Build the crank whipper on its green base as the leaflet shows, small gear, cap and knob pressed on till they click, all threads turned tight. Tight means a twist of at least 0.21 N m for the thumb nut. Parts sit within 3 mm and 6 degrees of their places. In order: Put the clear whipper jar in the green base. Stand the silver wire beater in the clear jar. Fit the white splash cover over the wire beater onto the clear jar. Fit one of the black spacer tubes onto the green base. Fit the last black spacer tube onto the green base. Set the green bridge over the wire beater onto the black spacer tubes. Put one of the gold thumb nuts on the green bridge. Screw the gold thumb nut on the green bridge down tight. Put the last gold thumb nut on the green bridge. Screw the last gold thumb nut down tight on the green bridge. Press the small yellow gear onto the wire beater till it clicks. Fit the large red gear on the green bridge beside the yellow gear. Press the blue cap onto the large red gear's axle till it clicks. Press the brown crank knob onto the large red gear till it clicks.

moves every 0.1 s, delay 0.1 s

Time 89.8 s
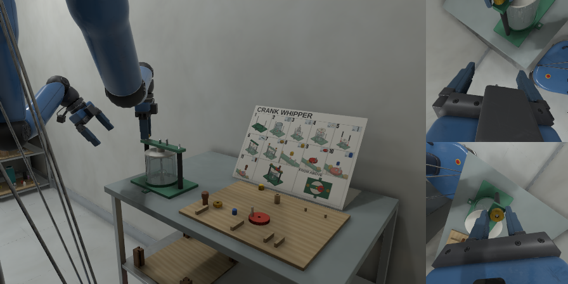C515 R440573526499600500488500599037e447520446 L401573529555581519480535408094e370548441

R500500499500441500500
R500499499500441500500
R500499500500441500500
R500500500500442500500
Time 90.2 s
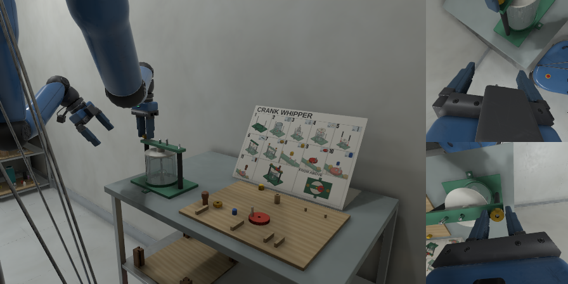C515 R440573526500600500415500552037e447520446 L401573529555581519480535408094e370548441

R500500500500442500500
R500500500500441500500
R500500500500441500500
R500500500500441500500
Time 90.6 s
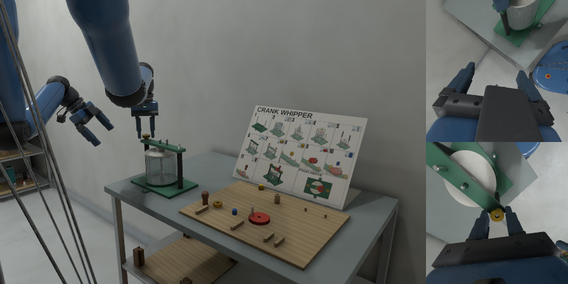C515 R440573526500600500406500466037e447520447 L401573529555581519480535408094e370548441

R500499500500441500500
R500499500500442500500
R500500500500442500500
R500500499500441500500
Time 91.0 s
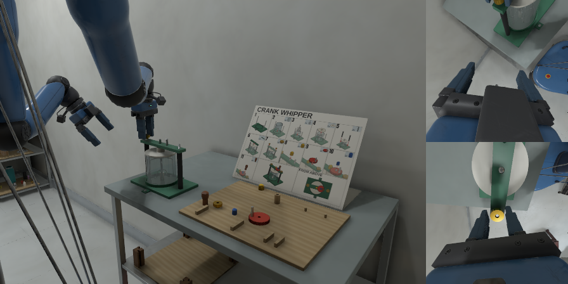C515 R440573526500600500467500405037e447520447 L401573529555581519480535408094e370548441

R500499499500441500500
R500500500500441501500
R500500500500442501500
R500500500500442500500
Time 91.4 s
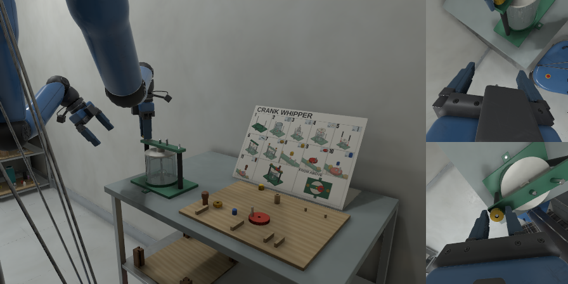C515 R440573526500600500554500416037e447520447 L401573529555581519480535408094e370548441

R500500500501441500500
R499499500501445500500
R500499499500466500500
hold
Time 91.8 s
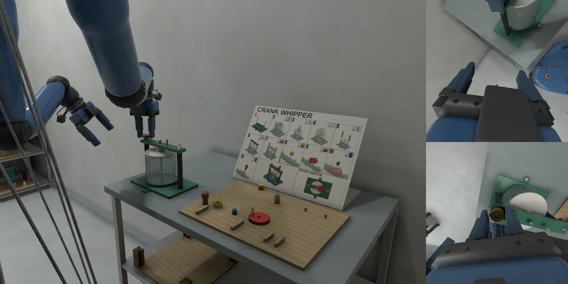C515 R440573526500600500598500482037e447520446 L401573529555581519480535408094e370548441

R500500500
R500500500500500500500
hold
R500500500500500500463
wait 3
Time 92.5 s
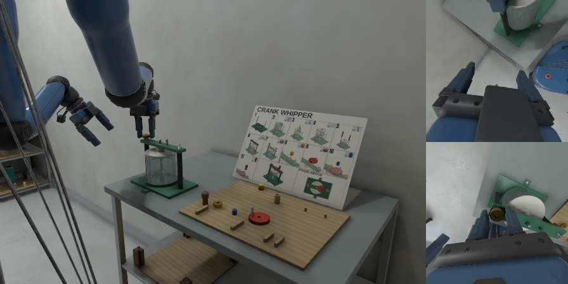C515 R440573526500600500599500486037e447520447 L401573529555581519480535408094e370548441

hold
hold
R500499500500504500500
R500499500500525500500
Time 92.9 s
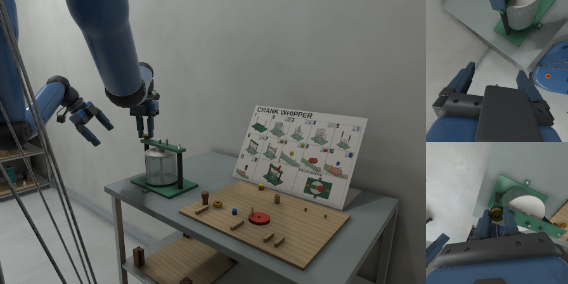C515 R440573526500600500599500486027e447520447 L401573529555581519480535408094e370548441

R500500500500547500500
R500500500500557500500
R500500500500559500500
R500500500500559500500
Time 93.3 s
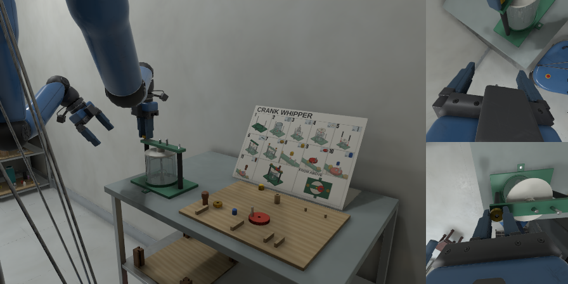C515 R440573526500600500574500433027e447520446 L401573529555581519480535408094e370548441

R500500500500559500500
R500500500500559500500
R500500500500558500500
R500500500500558500500
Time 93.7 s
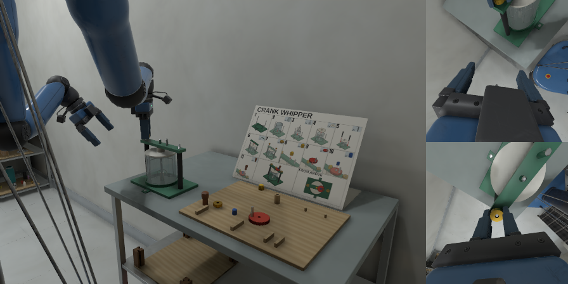C515 R440573526500600500493500400027e447521446 L401573529555581519480535408094e370548441

R500500500499559500500
R500500500499559500500
R500500500500559500500
R500500500500559500500
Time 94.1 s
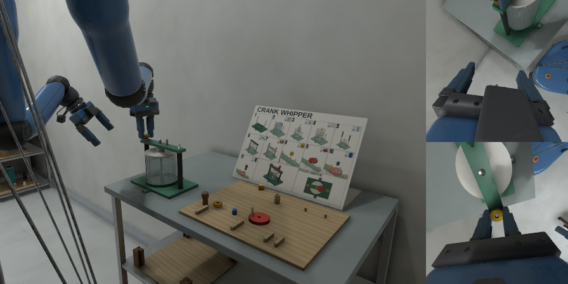C515 R440573526500600500418500443027e447520446 L401573529555581519480535408094e370548441

R500500500500559500500
R500500500500559500500
R500500500500558500500
R500500500500558500500
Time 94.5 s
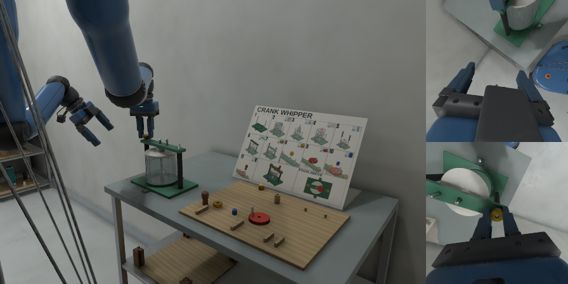C515 R440573526500600500404500529027e447520446 L401573529555581519480535408094e370548441

R500500500500559500500
R500500500500559500500
R500500500500559500500
R500500500500559500500
